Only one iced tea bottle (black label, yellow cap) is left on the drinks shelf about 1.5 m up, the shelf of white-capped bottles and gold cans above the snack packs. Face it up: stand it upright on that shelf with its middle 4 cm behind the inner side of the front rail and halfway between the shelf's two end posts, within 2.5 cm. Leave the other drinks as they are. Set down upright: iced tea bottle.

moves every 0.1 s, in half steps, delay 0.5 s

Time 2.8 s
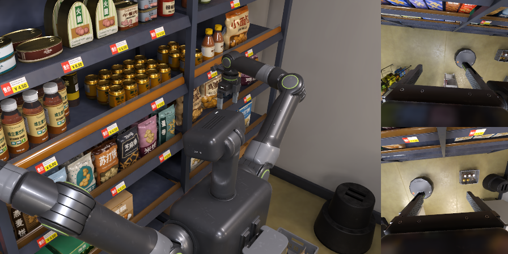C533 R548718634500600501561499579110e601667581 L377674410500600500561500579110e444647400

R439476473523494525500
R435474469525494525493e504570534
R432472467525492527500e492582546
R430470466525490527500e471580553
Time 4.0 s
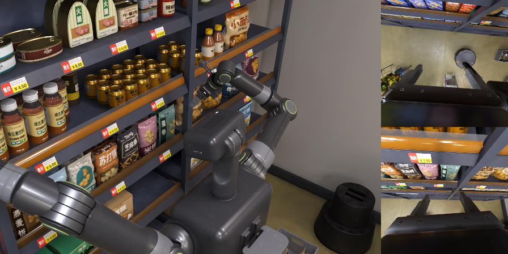C533 R511702618449576541553490584076e596704600 L377674411500600500561500579110e444647400

R428450452516492531500
R430450450514494533500
R429448446512494535500
R429448442512492535500
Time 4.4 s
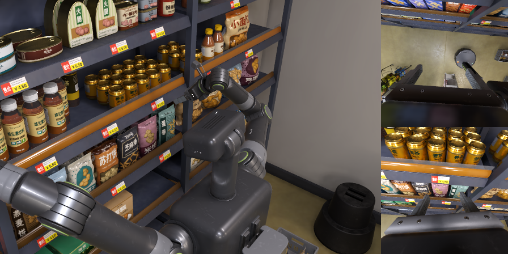C533 R496693610436559549552487584076e579712607 L377674410500600500561500579110e444647400

R427448440510492533500
R429448440506494532500
R433452439506496530500
R441458441507498526500
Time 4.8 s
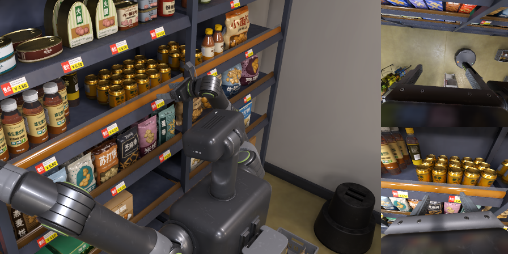C533 R480683600421535551551489586076e551720610 L377674410500600500561500579110e444647400

R452466450505500520500
R464474460503500514500
R479482475503502510500
R491490488502502506500
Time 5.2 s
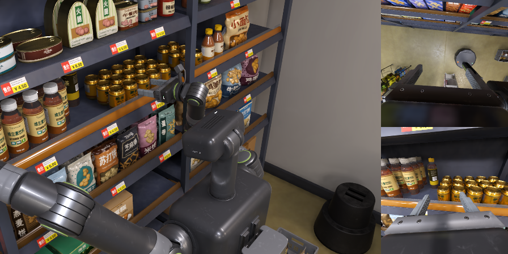C533 R461670585413509548548497588076e510728594 L377674410500600500561500579110e444647399

hold
hold
hold
R504498500
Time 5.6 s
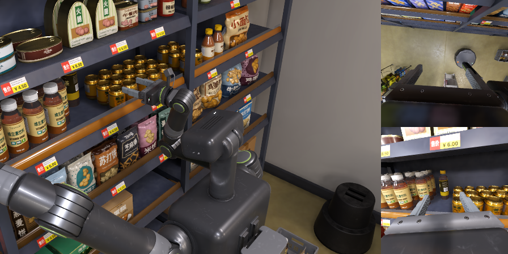C533 R452665576412499547547499588076e494731580 L377674410500600500561500579110e445647399

hold
hold
R506498498
R510496501
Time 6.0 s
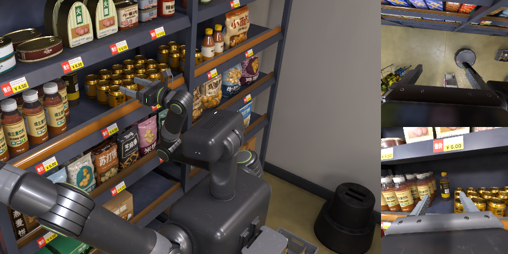C533 R451664575412497548548500588076e490732575 L377674410500600500561500579110e445646399

hold
hold
hold
hold
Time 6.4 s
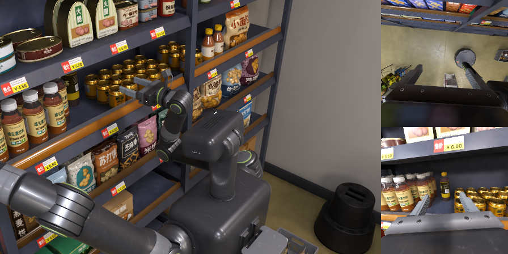C533 R451664575412497548548500588076e490732575 L377674410500600500561500579110e445647399

R490504505
R473508517498498498500
R454514532493496490500
R440516543491496482500
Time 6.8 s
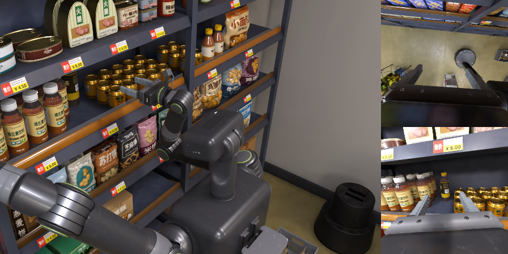C533 R451664575412497548548500588076e490732576 L377674410500600500561500579110e445646399

R433516549491494482500
R432512547491494484500
R430508545493496488500
R428502542496498494500
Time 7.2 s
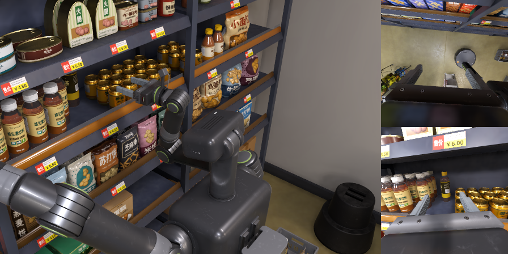C533 R445666578412501547547500588076e491733576 L377674410500600500561500579110e445646399

R428500540498498498500
R434500537
R451500528
R471498517
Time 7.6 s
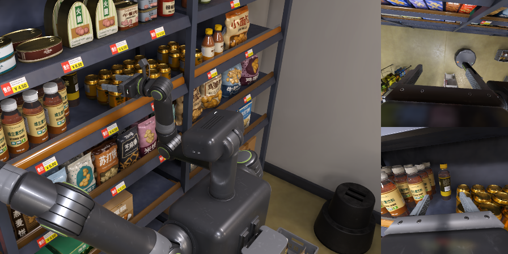C533 R428669589411516543544500590076e491730577 L377674410500600500561500579110e445646399

R490496507
hold
hold
hold
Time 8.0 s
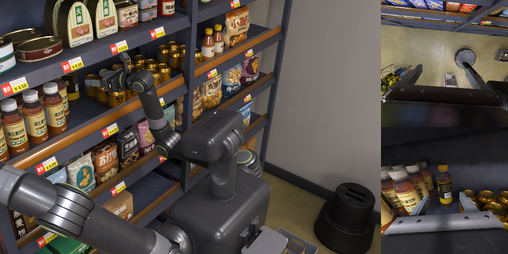C533 R413669597411517542543500590076e489727576 L377674410500600500561500579110e445646399

R490500507
R471502517
R455506524
R444510529500500498500
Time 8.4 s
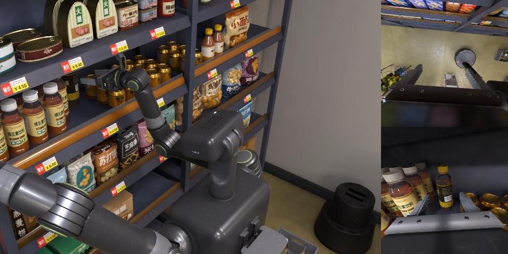C533 R411669598411517542543500590076e489727575 L377674410500600500561500579110e445646399

R440510531
R442510529
R449506525
R459502522500500502482
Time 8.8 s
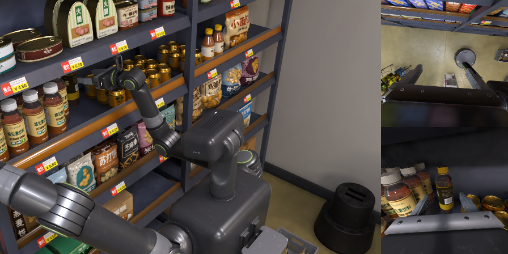C533 R405670601411517542543500590076e488725574 L377674410500600500561500579110e445646399

R473500515
R488498509
R498498504
hold
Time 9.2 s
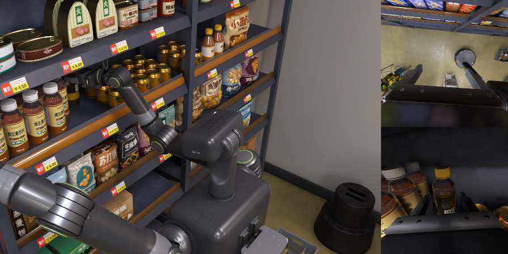C533 R391672607411518542543500590076e485719572 L377674410500600500561500579110e445646399

R506498500
R506498500500500500490
R506498500502500500490
R506496500502500500490
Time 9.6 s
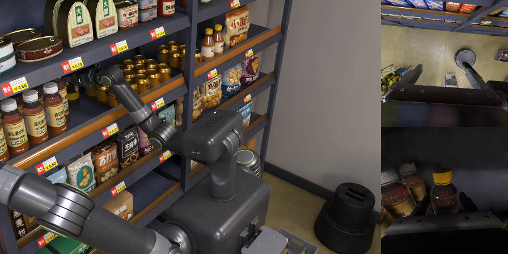C533 R386673610411518542543500590065e484715571 L377674410500600500561500579110e445646399

R506490500
R508482500
R514474495
R520476491
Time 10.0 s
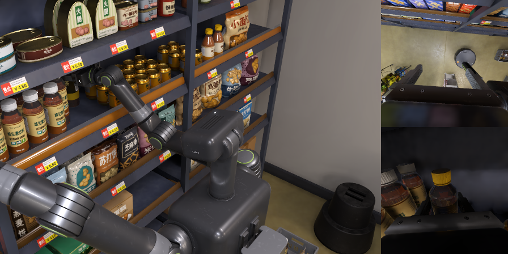C533 R386673610411518542543500590061e484715571 L377674410500600500561500579110e445646399

R518482493
hold
R506494498
hold
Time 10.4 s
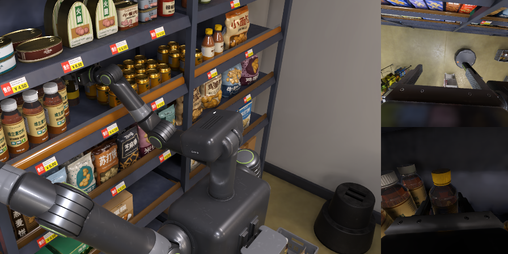C533 R386671610411518543543499590061e484714571 L376674410500600500561500579110e445646399

hold
hold
hold
hold
